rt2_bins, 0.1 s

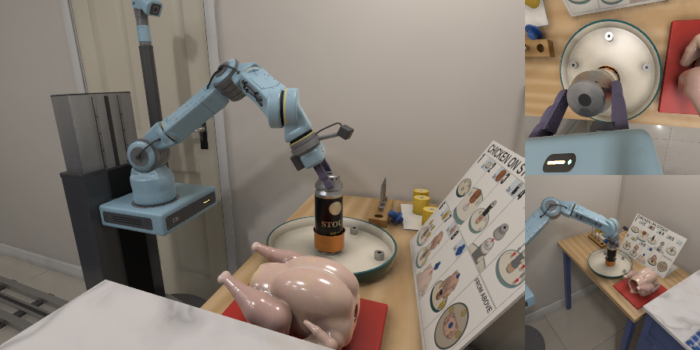R 731 -149 188, 48 9 -87, 17 -98 0, 64. Base. Camera 899 -835 401, -42 87 -26, 91 42 -5

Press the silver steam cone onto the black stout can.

0 128 128 125 128 128 128 62 128 128 128
